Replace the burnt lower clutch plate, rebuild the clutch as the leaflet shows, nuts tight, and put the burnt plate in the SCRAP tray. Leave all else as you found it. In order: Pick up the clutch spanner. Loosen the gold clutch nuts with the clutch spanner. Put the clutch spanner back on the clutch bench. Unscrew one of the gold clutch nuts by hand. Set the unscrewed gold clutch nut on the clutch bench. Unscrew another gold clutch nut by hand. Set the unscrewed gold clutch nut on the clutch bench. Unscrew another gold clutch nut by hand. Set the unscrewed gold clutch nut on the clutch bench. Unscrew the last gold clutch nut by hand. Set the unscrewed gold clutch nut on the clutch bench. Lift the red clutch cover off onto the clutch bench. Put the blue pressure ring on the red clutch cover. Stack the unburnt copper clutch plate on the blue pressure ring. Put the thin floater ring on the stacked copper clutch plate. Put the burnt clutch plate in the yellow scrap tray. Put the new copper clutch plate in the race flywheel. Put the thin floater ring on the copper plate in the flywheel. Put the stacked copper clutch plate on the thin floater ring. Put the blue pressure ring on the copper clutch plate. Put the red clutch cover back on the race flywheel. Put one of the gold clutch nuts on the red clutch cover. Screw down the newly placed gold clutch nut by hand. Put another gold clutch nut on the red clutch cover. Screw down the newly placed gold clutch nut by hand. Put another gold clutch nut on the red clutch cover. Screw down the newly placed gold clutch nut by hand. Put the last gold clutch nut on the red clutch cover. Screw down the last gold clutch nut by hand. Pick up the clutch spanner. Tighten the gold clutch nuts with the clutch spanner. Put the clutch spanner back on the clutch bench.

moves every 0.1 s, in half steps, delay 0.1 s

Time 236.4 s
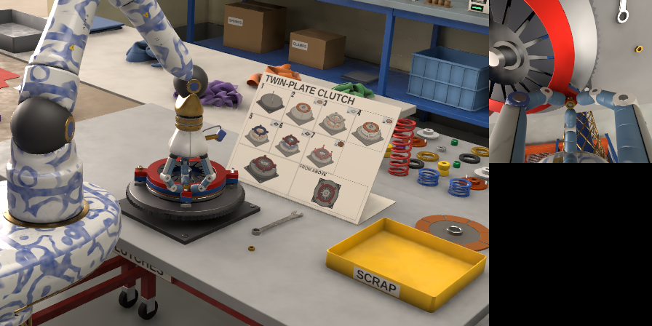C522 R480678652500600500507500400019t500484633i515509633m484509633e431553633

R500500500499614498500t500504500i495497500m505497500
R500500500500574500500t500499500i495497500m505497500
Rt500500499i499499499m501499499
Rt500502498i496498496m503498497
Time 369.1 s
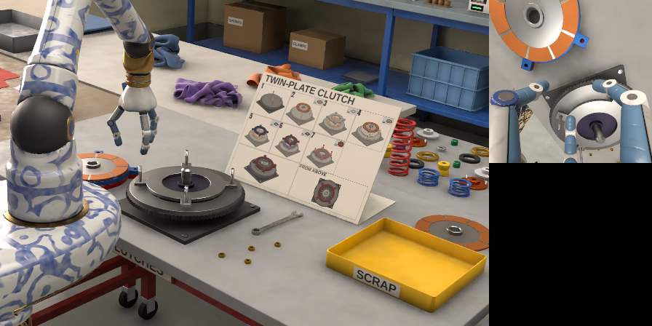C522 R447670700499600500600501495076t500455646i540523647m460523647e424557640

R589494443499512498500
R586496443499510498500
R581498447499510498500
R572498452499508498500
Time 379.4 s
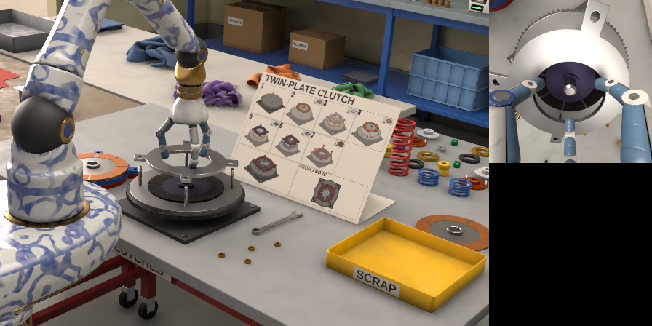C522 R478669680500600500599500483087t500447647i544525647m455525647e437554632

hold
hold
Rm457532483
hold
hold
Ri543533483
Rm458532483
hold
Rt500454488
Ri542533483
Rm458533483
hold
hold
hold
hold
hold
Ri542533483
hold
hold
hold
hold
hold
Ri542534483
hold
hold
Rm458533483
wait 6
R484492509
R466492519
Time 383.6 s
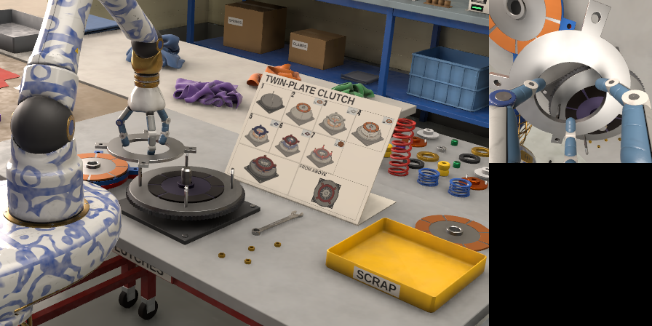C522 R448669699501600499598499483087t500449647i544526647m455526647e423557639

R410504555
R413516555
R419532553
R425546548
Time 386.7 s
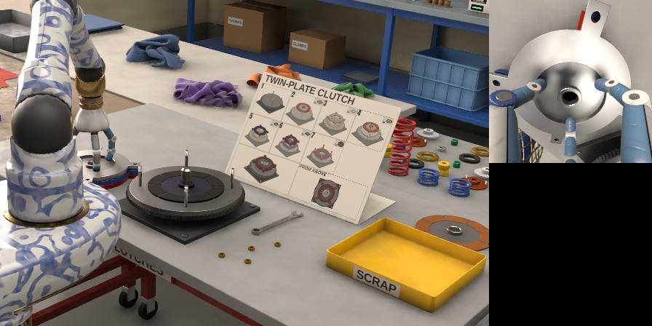C522 R412693723502600500599498483084t500450647i543525647m456525647e406581658

R500494500t500501500
R499478498
R495456491500496500500t500504500i496498500m504498500
R486436472500484500500t500509496i491495495m509495496
R477424459500474500500t500512492i490494492m510494492
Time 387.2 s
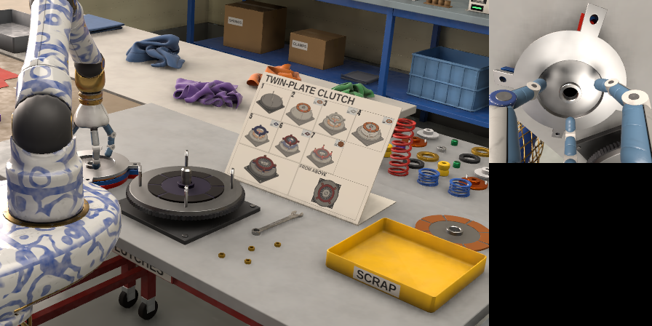C522 R412689722502600500599498484082t500451647i542524647m457525647e406578656

R471422449500470500500t500512490i490494489m510494489
R472432450499472498500t500505494i496498494m504498494
R480452462497478500500t500503496i497498494m504498494
R489472478497486500500i499499497m502499497
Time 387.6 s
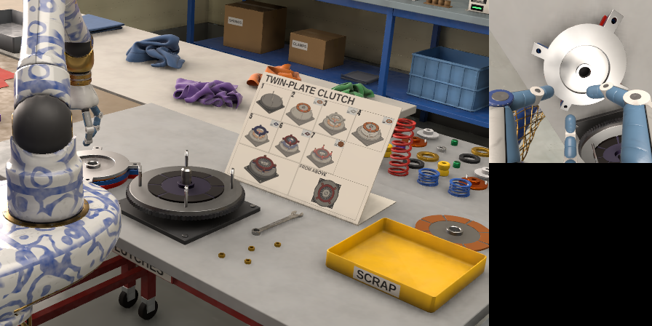C522 R407673713502600502600498504054t500465637i530517636m470517637e405564645

R496488490
Rt500501498
Rt500502502i496498499m504498498
Rt500498503i499500500m500500499
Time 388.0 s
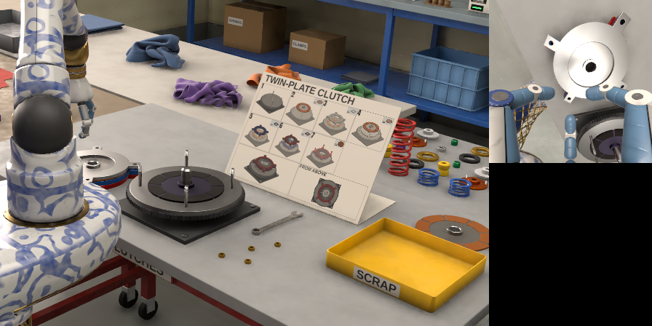C522 R405670710502600501599498510050t500466635i529516633m472516634e405560642

Rt500501499i500501500m499500500
Rm498501501
B502497500
B508492500
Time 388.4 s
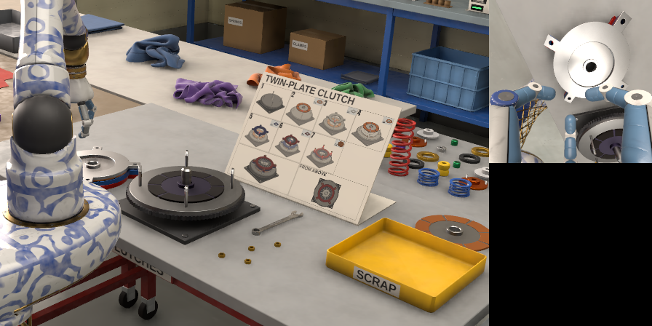C522 R405670710502600500599498510049t500467634i528516633m472516633e405561642

B515486500
B521479499
B527473499
B532467499
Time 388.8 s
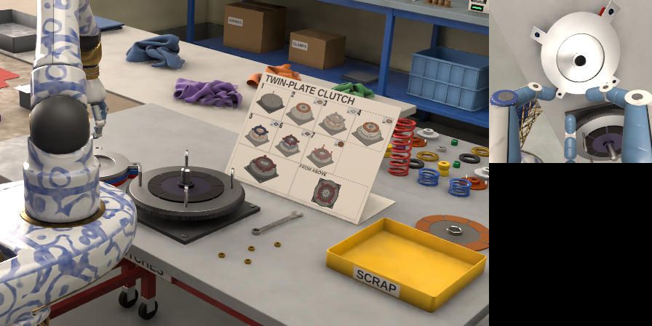C522 R415670710503600500600497510049t500467634i528517633m472516634e413561643

B537463499
B541459499
B544456499
B546453499
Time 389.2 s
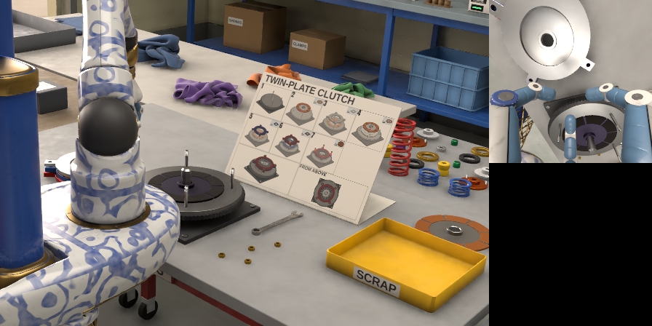C522 R438670712502600500600498509049t500467634i528517633m472516634e434561645

B547453499
B547453499
B546454499
B543456499
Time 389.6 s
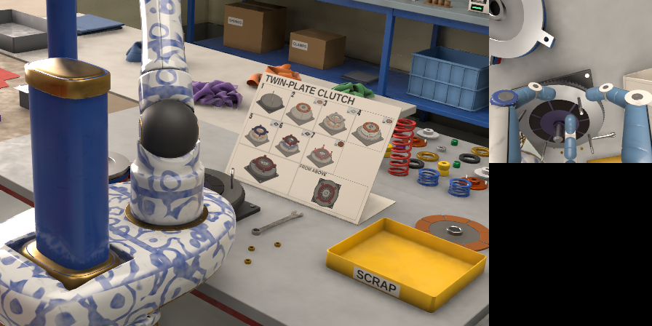C522 R466670714502600500600498509049t500467634i528517633m472516634e462561647

B540459499
B536464499
B531469499
B526474499
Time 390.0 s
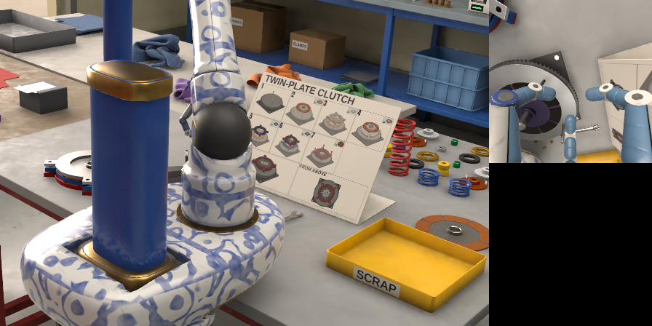C522 R490670716502600500600498509049t500467634i528517633m472516634e486561649

B520480499
B513487500
B506494500
hold
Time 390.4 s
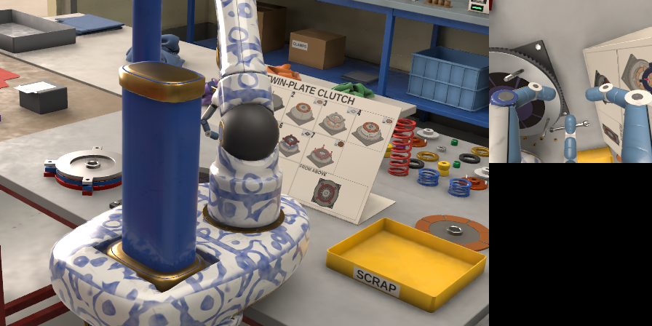C522 R501670717502600500600498509049t500467634i528517633m472516634e499561650

hold
hold
R491498484
R478498463
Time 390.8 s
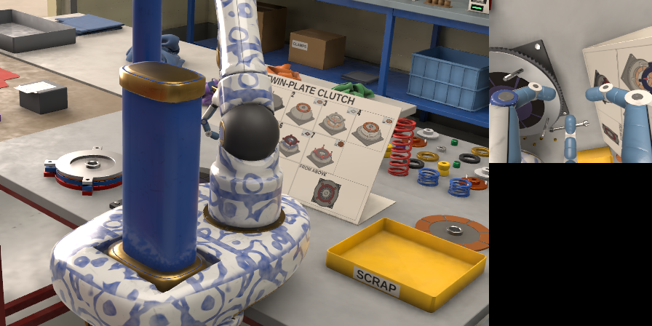C522 R500670717502600500600498509049t500467634i528517633m472516634e499561650

R463494439
R453494418500500503500
R448494407
R445492404
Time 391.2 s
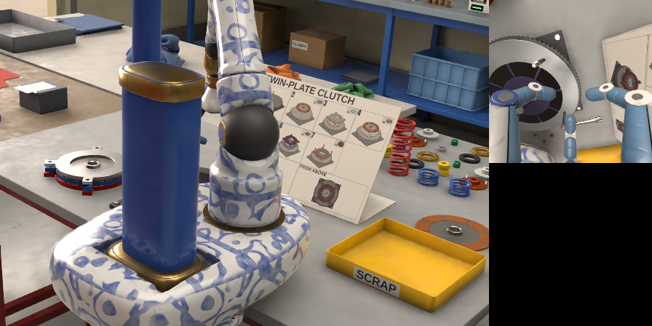C522 R492669703501600501600499508049t500467634i528517633m472516634e497555642

R445492407
R449494414
R464496436
R477498459497498503500
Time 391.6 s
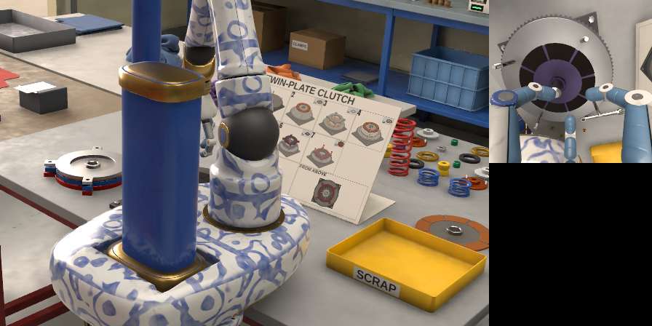C522 R481668684501600501600499508049t500467634i528517633m472516634e494547629

R488500481
R496498493499500501500
hold
hold
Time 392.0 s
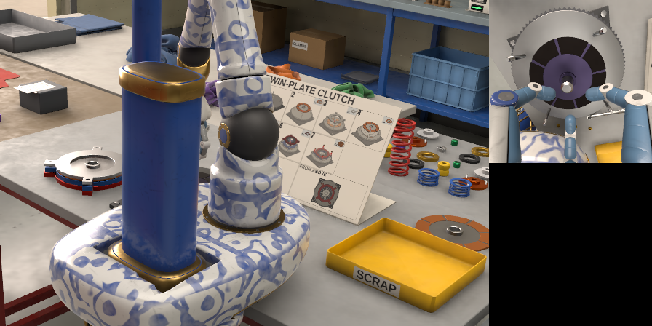C522 R478668680500600500600500509049t500467634i528517633m472516634e494546626

R501500501
hold
R501500501
R501500501
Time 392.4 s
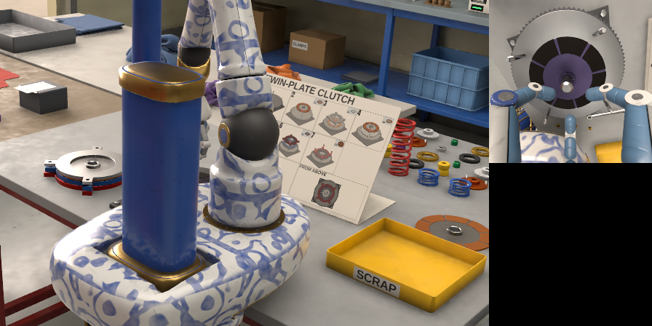C522 R479668680500600500600500509049t500467634i528517633m472516634e494546626

hold
hold
R497514500
R493530501
R492544500
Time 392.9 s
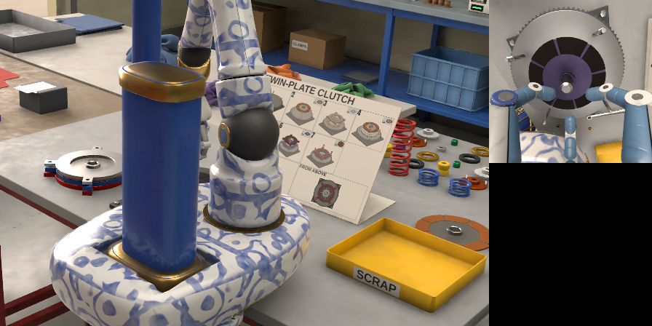C522 R478669681500600500600500509049t500467634i528517633m472516634e494546627

R492554500
R496558498
R499556499
R500544497
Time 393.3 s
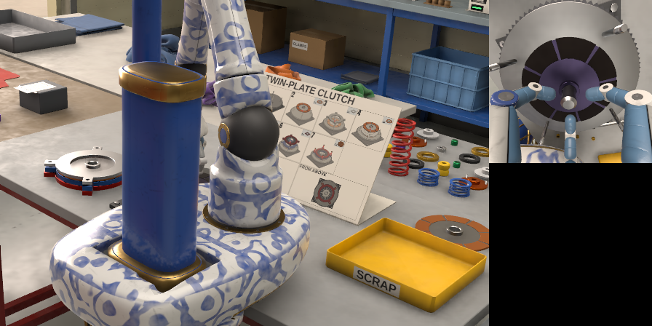C522 R477680681500600500600500509049t500467634i528517633m472516634e490551634

R501534499
R501524499
R500516500
R500508500
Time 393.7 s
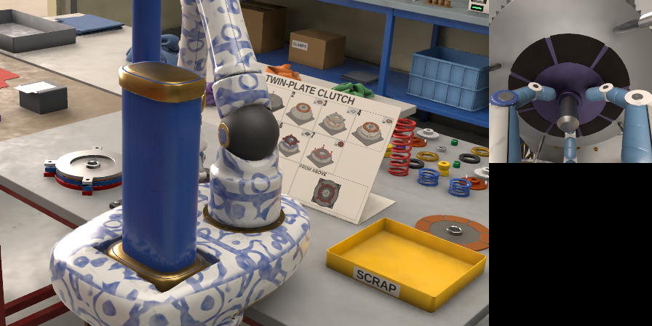C522 R477688681500600500600500509049t500467634i528517633m472516634e488555640

hold
hold
R500508500t500504500i496497500m505497500
R500510500
Ri496497500
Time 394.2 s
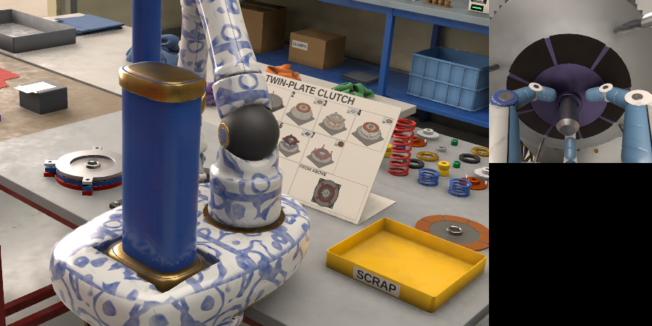C522 R477688681500600500600500509045t500470633i527516632m473515633e488556640

R500510500i496497500m505498500
R500512500t500505500i496498500
Rt500506501i496498501
Rt500499501i497498501m500501501
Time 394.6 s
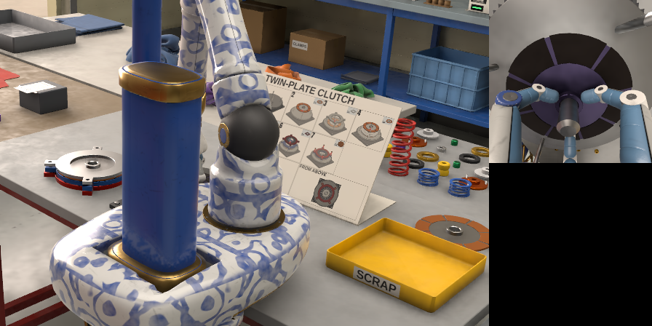C522 R477688680500600500600500509037t500473632i522513631m476513632e488556640

Rt500498501i501500501
R503512500t500505497i492495496m509495496
R500512500t500513494i484491490m518491490
Rt500518491i479488485m524488485
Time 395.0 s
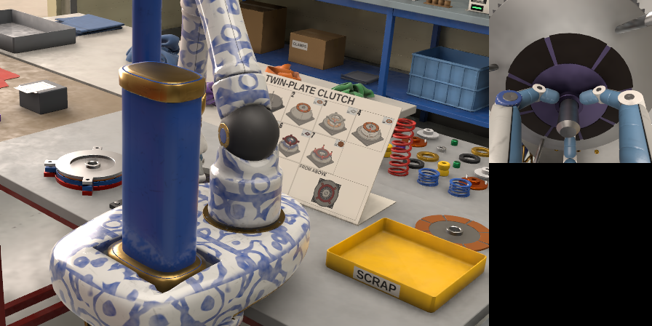C522 R477689681500600500600500509034t500474631i520511630m477512630e488556640

Rm522488486
hold
R503512500t500516492
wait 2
R501498501
R503494500
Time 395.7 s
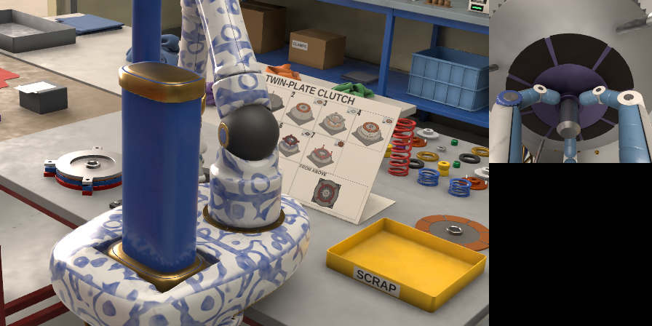C522 R477689681499600500600501509033t500475631i519511630m477513630e488556640

R503488500
R501476499t500516490i479488484m522488484
R500462500
R500454500
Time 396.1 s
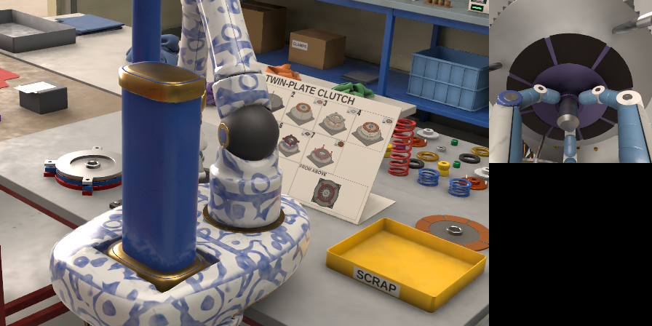C522 R477686680500600500600500509033t500475632i519511631m477512631e488555639

R500448500
R500448500
R500454500
R500466500
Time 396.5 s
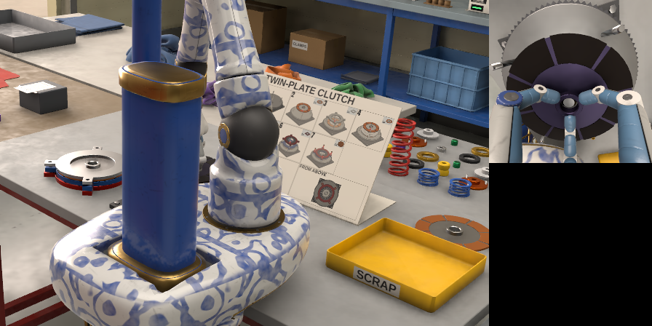C522 R477676680500600500600500509033t500475632i519511631m477512631e491550632

R500480500
hold
hold
hold
hold
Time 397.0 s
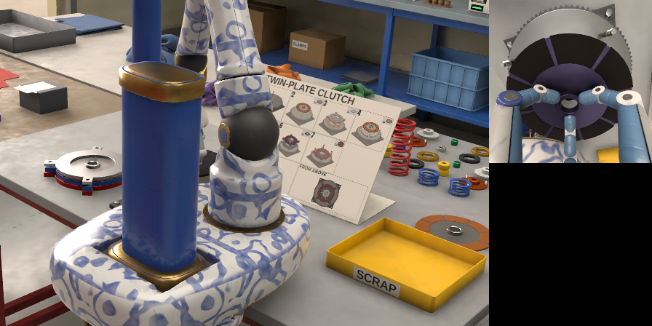C522 R477673681500600500600500509033t500475632i519511631m477512631e492548629

hold
hold
R500496497
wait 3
R509484498
R522472494
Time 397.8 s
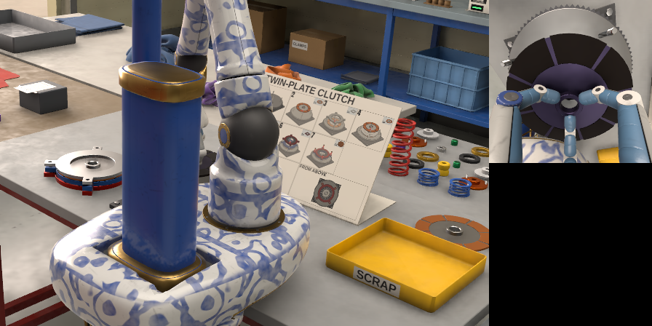C522 R477673680500600500600500509033t500475632i519511631m477512631e492548629

R550476484
R578490476
R598500471
R602500467
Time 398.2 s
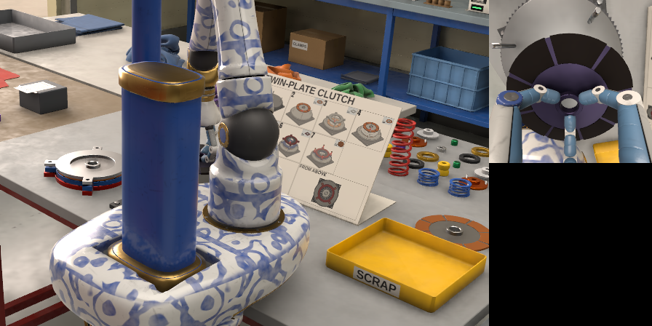C522 R487669677500600500600500509033t500475632i519511631m477512631e497545625

R602500464
R603500459
R601502454
R599504451
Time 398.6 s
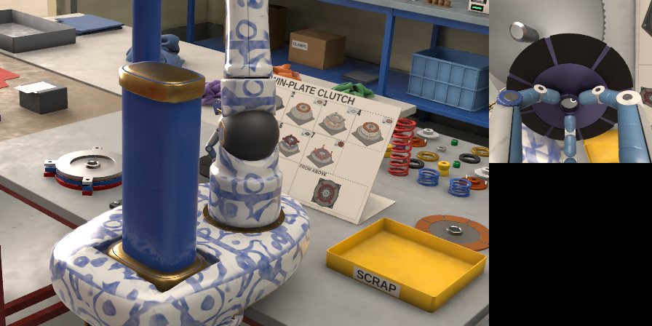C522 R508670670499600501600501509033t500475632i519511631m477512631e506542621

R599506451
R596510451
R596512451500500500500
R596516451
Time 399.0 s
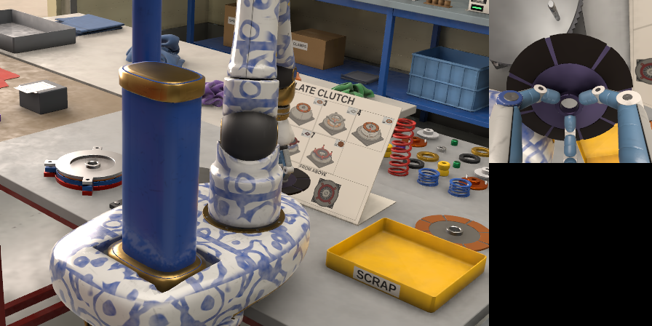C522 R529672659499600500600501509033t500475632i519511631m477512631e514541618

R599516451
R597518450
R596518451
R597516453
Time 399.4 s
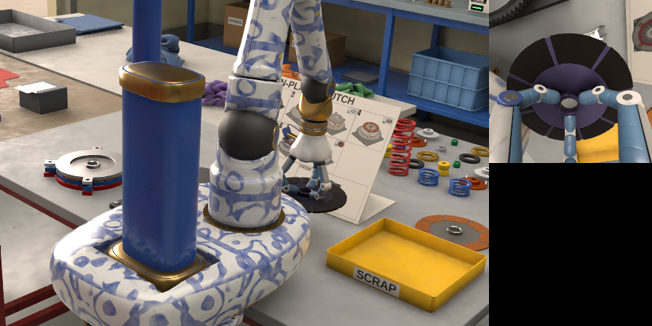C522 R549676648499600501600501509033t500475632i519511631m477512631e524542619

R599516451
R597518450500500500500
R597518453
R597518453
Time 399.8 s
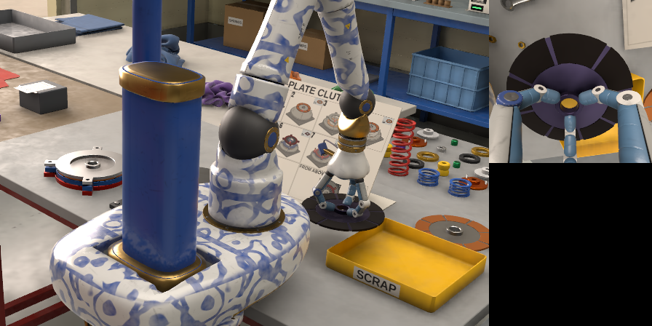C522 R569680638499600501600501509033t500475632i519511631m477512631e537545620

R597516453
R594516452
R581518459
R565522468
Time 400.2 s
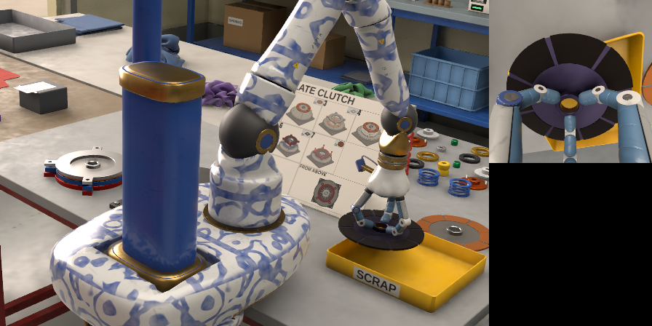C522 R590685627498600500600502509033t500475632i519511631m477512631e551551618

R539528481
R518534490
R506538497
R500540500
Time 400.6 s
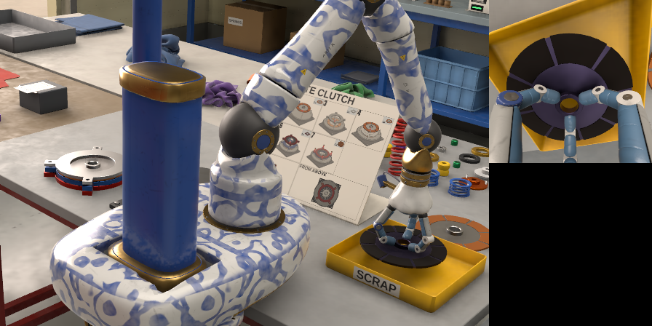C522 R599691622499600500600501509033t500475632i519511631m477512631e561557617

R500536500
R500530500
R500522500
R500514500
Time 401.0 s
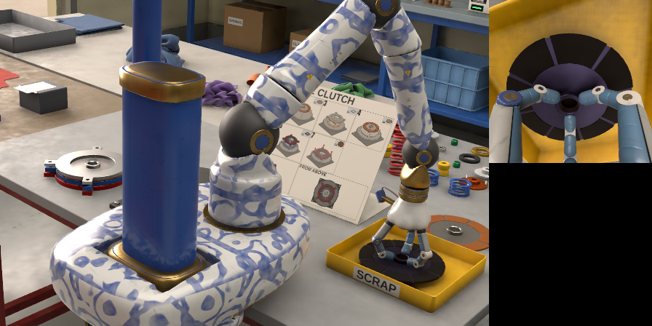C522 R599700622499600500600501509033t500475632i519511631m477512631e567563618

hold
R497498500
hold
hold
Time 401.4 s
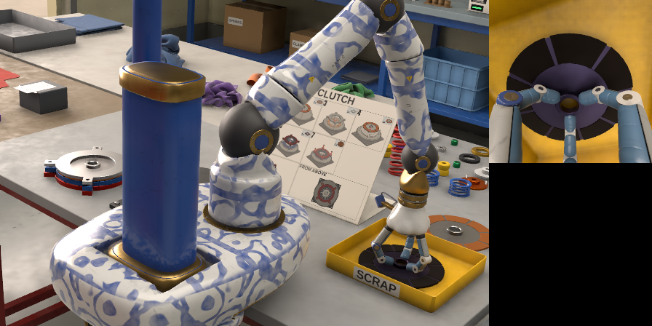C522 R599702622499600500600501509033t500475632i519511631m477512631e569564618

hold
R500498500
R500500500
R500502500
R500496500
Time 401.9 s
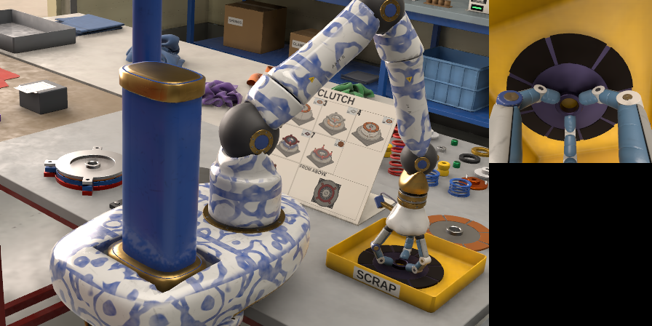C522 R599702622499600500600501509033t500475632i519511631m477512631e569564618

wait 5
Rt500516490i480489484m521488485
R500500500t500508496i489494494m511494495
Rt500499500i499500500m501500500
Ri501500500m499500500
Rt500498500i501501500m499501500
Rt500498500i502501500m499501500
Rt500497500i503502500m498502500
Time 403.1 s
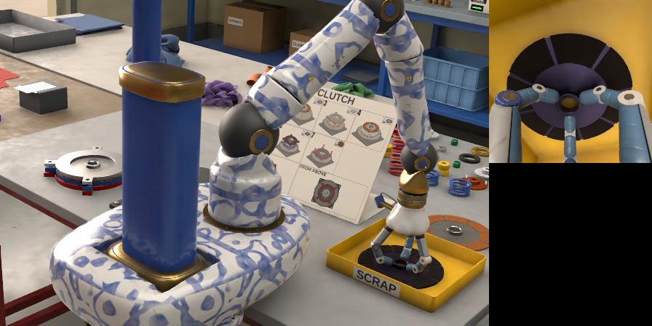C522 R599702622499600500600501509037t500472632i521512632m476513631e569564618

Rt500495501i508505501m494504504
Ri509505502m493505505
Ri508505502m492505506
Rt500499501i506504502m492505506
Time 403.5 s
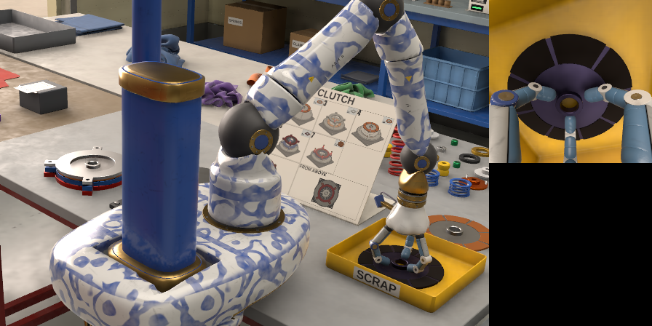C522 R599702622499600500600501509047t500468633i528516632m474515633e569564618

Rm491505506
Rm491506506
Ri502500501m490506505
Ri501500501m489506505
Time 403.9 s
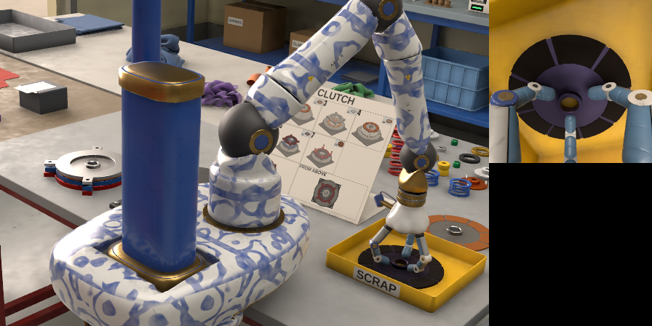C522 R599702622500600500600500509051t500467634i531519634m473516634e568564619

R501506499i500499501m489507506
R501494499i499499501m488507506
R501478499
R503456500i498499500
R503434503i498499499m502498498
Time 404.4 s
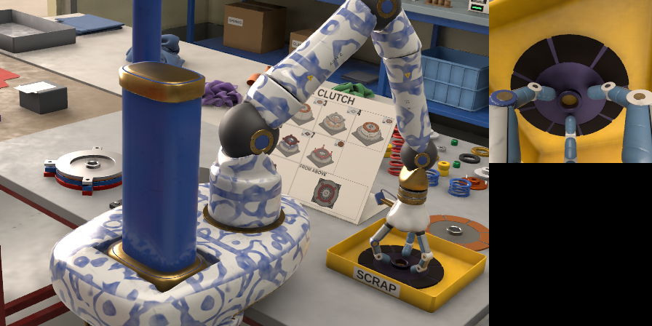C522 R599700622500600500600500509058t500467634i531518635m464521639e567562618

R519436524i498499499m508495494
R543460553m509495494
R563480575t500500501
R569488583
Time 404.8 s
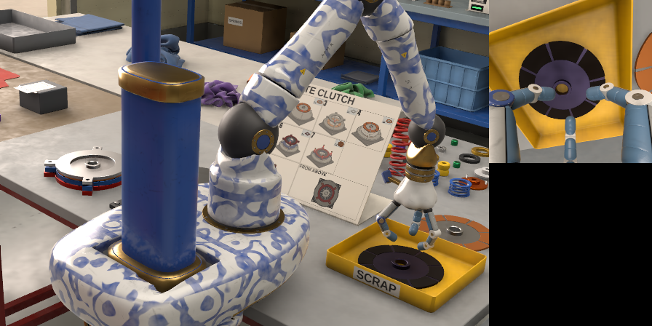C522 R604688627499600500600501509052t500467634i529517634m469518635e560557620

R571490584
R572492586
R572494586
R571492584
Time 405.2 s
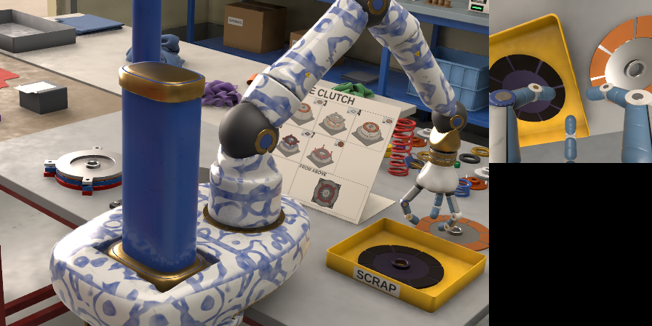C522 R619686645499600500600502509051t500467635i529517634m471517634e564566629

R567492583
R564494577
R553496562
R536496543
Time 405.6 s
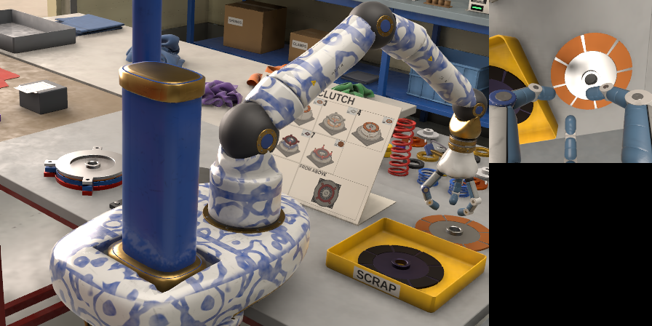C522 R633684662498600499600502509050t500467635i529517634m471517634e570578636

R519498524
hold
hold
hold
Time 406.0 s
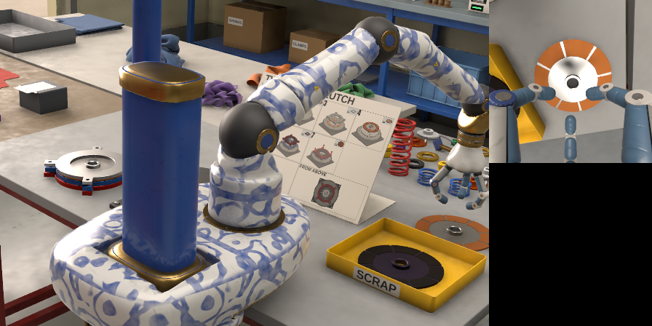C522 R638684668499600500600501509050t500467635i529517634m471517634e572584638

R504512502500500497500
R508526503
R510542505
R508550503501502499500
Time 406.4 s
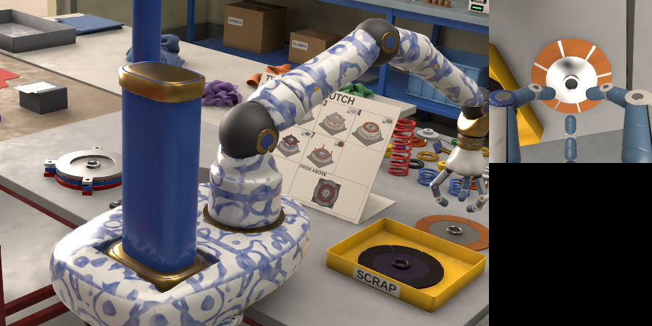C522 R639686668500600500600500509050t500467635i529517634m471517634e573586638

R504556502
R501554501
R500544500
R500532500
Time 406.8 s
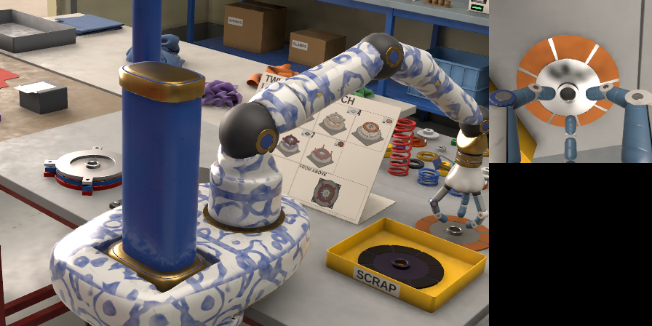C522 R640697669500600500600500508050t500467635i529517634m471517634e576594640

R500522500
R500516500
hold
R500506500
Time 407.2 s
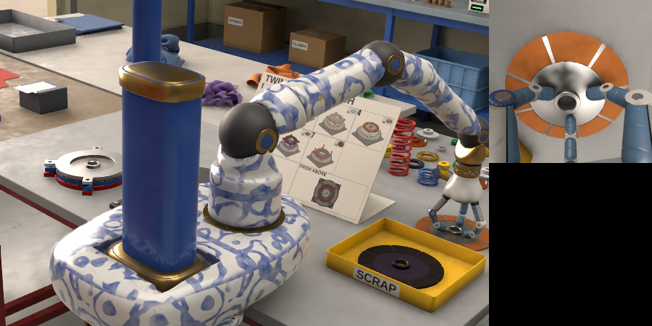C522 R640702669500600500600500508050t500468634i529517634m471517634e577597640

Rt500499501
Rm501499500
R500506500t500500499i497498499m503498499
R500510500t500504499i495497499m505497499
R500512500t500505499
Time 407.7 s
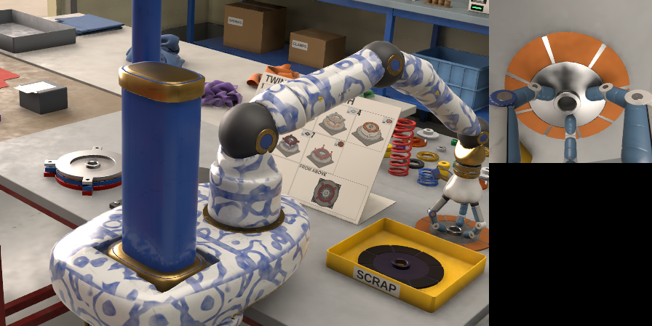C522 R640703669500600500600500508048t500467633i527516633m473516633e577597640

R500512500i496498500m504498500
R500512500t500498502i496498501m503498501
R500514500t500497502m503498501
R500516500i496498501m501500501
Rm499501501
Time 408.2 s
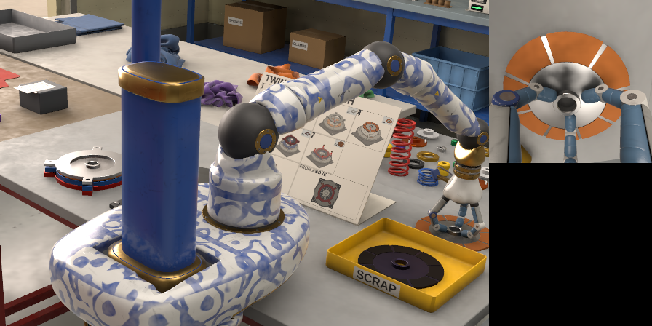C522 R640703669501600501600499509039t500469632i523512632m477513632e577597640

Ri496499501
Ri496499501
Ri496499501
Ri496499501
Ri496499501
R499518499i496499501
Ri496499501
R499516499t500502500i496499498m504499499
Rt500510497i487494492m513493493
